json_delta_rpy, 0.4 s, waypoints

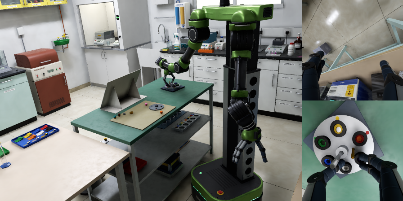R 70 -786 58, -3 -1 -100, 98 -18 -3, 32, tips 0 -27 146, 12 22 144, -12 22 144. L 372 638 124, 25 27 -93, -95 23 -19, 126, tips 0 75 145, 12 -74 147, -12 -74 147. Base. Camera 1111 1388 848, -33 -87 -37, -92 39 -9

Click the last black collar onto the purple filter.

{"right": {"position": {"x": -2.2, "y": 3.0, "z": -18.7}, "rotation": {"roll": 0.9, "pitch": 0.7, "yaw": -0.2}, "grip": 0.30, "thumb": {"thumb_x": 0.0, "thumb_y": 0.2, "thumb_z": 0.3}, "index": {"index_x": 0.0, "index_y": 5.7, "index_z": 4.5}, "middle": {"middle_x": 0.0, "middle_y": 5.7, "middle_z": 4.6}}, "left": {"position": {"x": -0.2, "y": -1.9, "z": 1.7}, "rotation": {"roll": 0.2, "pitch": 0.0, "yaw": 0.0}}, "base": {"forward": -0.1, "left": -0.1, "turn_left": 0.0}}
